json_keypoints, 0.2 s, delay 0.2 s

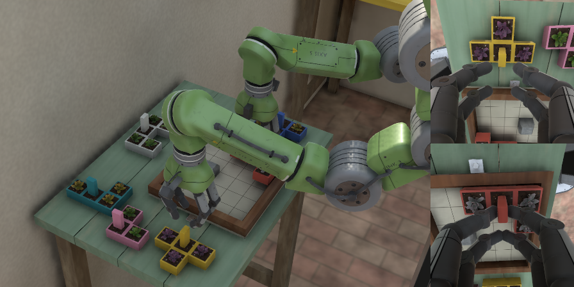R 386 -27 90, -2 3 -100, -98 21 3, 6, tips 18 -10 146, 18 12 146, -18 5 145, -18 -5 145. L 449 233 103, 0 0 -100, 98 -21 0, 25, tips 18 21 147, 18 -21 147, -18 -21 147, -18 21 147. Base. Camera 162 1021 1005, 22 -73 -65, -95 -31 3
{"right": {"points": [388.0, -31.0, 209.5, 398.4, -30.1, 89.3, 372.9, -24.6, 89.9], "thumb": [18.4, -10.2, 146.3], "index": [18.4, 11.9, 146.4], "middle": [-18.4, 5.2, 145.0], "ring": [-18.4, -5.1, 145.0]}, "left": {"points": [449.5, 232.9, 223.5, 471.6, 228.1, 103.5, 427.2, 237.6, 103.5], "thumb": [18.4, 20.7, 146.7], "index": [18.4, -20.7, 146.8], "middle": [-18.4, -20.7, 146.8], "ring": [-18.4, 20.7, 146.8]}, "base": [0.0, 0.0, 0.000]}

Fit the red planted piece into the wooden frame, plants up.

{"right": {"points": [387.8, -31.1, 199.7, 395.2, -29.6, 79.5, 375.7, -25.4, 80.1], "thumb": [18.4, 6.8, 137.6], "index": [18.4, -13.3, 133.5], "middle": [-18.4, -15.8, 133.0], "ring": [-18.4, 15.8, 133.0]}, "left": {"points": [449.4, 232.7, 223.6, 471.5, 227.9, 103.6, 427.0, 237.5, 103.6], "index": [18.4, -21.0, 146.9], "middle": [-18.4, -21.0, 146.9], "ring": [-18.4, 21.1, 146.9]}}
